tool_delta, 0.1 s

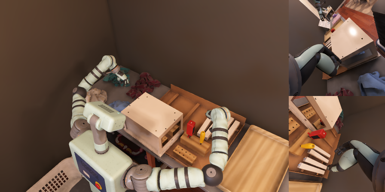R 298 1023 832, 39 90 17, -49 5 87, 45, tips 13 10 105, 18 69 105, 3 68 105. L -237 1027 1194, 0 100 0, -89 0 45, 0, tips 18 -37 67, 15 -40 104, 5 -37 62. Base. Camera 1373, -6 69 72, 100 9 0

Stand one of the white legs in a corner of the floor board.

R500501499500500500501t500500500i500500500m500500500 L500501500t500500500i500501501m499500500 B501498503
